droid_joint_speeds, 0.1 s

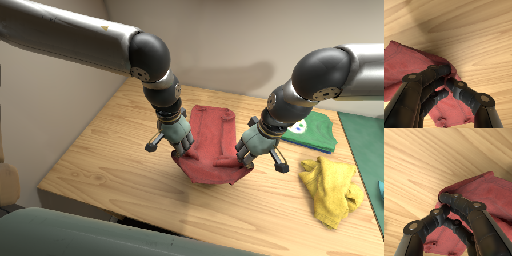R joints 114 36 -106 132 -71 13 67, 393 -112 143, 0 9 -100, -49 87 7, 0, tips 0 -5 145, 23 -4 144, 0 11 149, -23 -5 144. L joints 115 34 -106 131 -71 13 69, 394 105 144, 1 -8 -100, 47 88 -6, 0, tips 0 6 143, 23 -5 145, 0 -11 147, -23 -4 145. Torso joints 660. Base. Head 10 52. Camera 129 13 600, 60 11 -79, 17 -99 0

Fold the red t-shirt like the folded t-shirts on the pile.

[0.28, -0.02, -0.24, -0.09, 0.12, 0.15, 0.55, 1.00, 0.000, 0.000, 0.000, 0.000, 0.000, 0.000, 0.000, 0.000, 0.000, 0.000, 0.000, 0.000, 0.13, 0.05, -0.06, -0.07, -0.02, 0.09, 0.54, 1.00, 0.000, 0.000, 0.000, 0.000, 0.000, 0.000, 0.000, 0.000, 0.000, 0.000, 0.000, 0.000, -0.004, 0.000, 0.000, 0.00, 0.00, 0.00]
